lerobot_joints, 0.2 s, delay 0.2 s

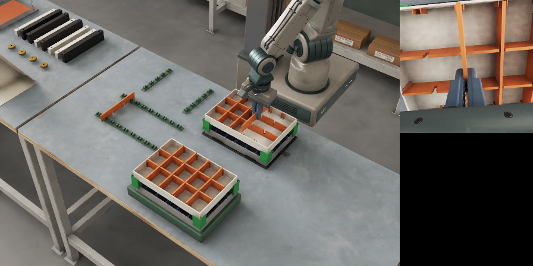R joints 33 16 -66 137 23 39 -26, 43 -321 116, 0 0 -100, -100 1 0, 3. Torso joints 529. Base. Camera 723 -1505 1345, -44 57 -70, 79 61 0
{"j1.pos": 33.3, "j2.pos": 16.0, "j3.pos": -65.6, "j4.pos": 136.8, "j5.pos": 23.5, "j6.pos": 38.8, "j7.pos": -26.1, "grip.pos": 3, "t1.pos": 529.0, "forward.pos": 0.0, "left.pos": 0.0, "turn_left.pos": 0.0}

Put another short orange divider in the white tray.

{"j1.pos": 38.0, "j2.pos": 18.6, "j3.pos": -61.1, "j4.pos": 137.8, "j5.pos": 28.0, "j6.pos": 36.3, "j7.pos": -30.2, "grip.pos": 0, "t1.pos": 529.0, "forward.pos": 0.0, "left.pos": 0.0, "turn_left.pos": 0.0}
